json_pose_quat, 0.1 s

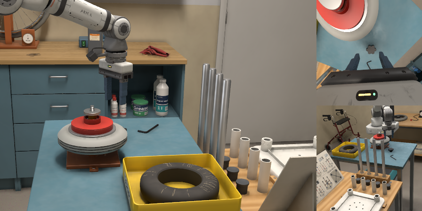R 624 365 142, 0 0 -100, -59 81 0, 59. Base. Camera 511 -932 534, 18 94 -30, 98 -18 4
{"arm": {"position": [0.624, 0.365, 0.142], "rotation": [0.001, 0.308, -0.951, 0.000], "gripper": 0.059}, "base": [0.000, 0.000, 0.000]}

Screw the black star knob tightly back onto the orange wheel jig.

{"arm": {"position": [0.635, 0.382, 0.095], "rotation": [-0.001, 0.466, -0.885, -0.001]}}
